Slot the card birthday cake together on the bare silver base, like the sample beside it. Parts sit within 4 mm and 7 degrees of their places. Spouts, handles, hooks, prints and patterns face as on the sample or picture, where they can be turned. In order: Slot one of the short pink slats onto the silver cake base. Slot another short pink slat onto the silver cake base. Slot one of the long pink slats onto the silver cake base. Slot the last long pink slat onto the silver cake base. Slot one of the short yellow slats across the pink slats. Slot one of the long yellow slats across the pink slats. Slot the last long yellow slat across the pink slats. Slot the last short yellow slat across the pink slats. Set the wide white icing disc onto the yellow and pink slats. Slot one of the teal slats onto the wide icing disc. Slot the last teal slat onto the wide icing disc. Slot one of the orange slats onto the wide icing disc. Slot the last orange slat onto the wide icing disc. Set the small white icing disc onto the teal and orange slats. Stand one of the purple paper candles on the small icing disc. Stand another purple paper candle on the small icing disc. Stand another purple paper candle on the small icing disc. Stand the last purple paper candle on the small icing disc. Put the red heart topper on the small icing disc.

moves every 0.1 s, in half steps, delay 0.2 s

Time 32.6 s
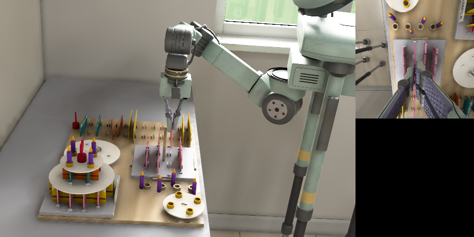C525 R509656560500600501400500498002e525615647

R501552502
R500540500
R500520500
hold
hold
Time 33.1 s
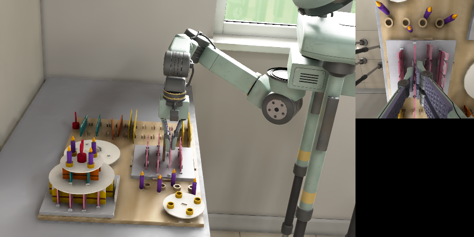C525 R509669560500600500400500498002e523620648

R500500500
hold
R500502500
R500506500
R500510500
R500510500
R500510500
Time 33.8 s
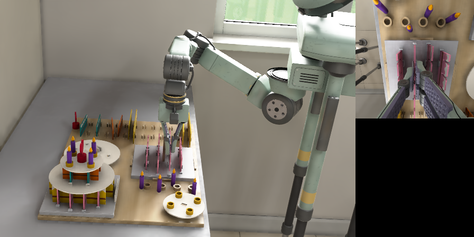C525 R509671560500600500400500498002e523621649

R500510500
R500510500
R500510500
R500508500
hold
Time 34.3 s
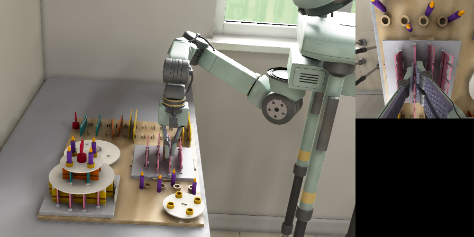C525 R509674560500600500400500498002e522622649

hold
R500502500498502501510
R500502500498502501503
R500500500500500500500
hold
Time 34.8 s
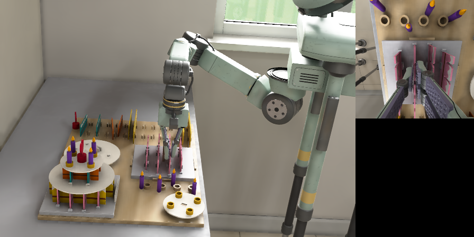C525 R509675560500600500400500499011e522623649

hold
hold
hold
hold
hold
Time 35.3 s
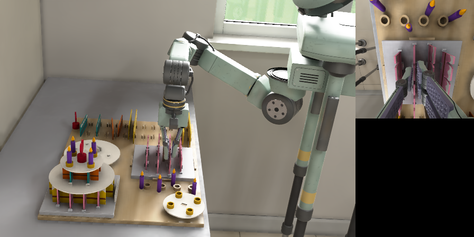C525 R509675560500600500400500498008e522623649

hold
R500476500
R500448500
R500422500
R501404502
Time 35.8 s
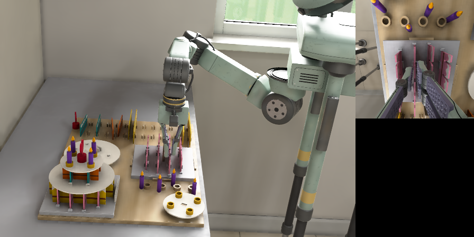C525 R509669560500600500400500498008e523620649

R503396510
R506408525500500500510
R510444558
R515484589
R519518601502502499500
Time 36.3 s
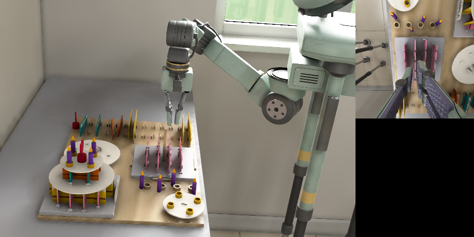C525 R510646566499600499400499498014e529611651

R520536598
R520546598501502497500
R518548599e560538586
R518548597e576524581
R519546595e580526576
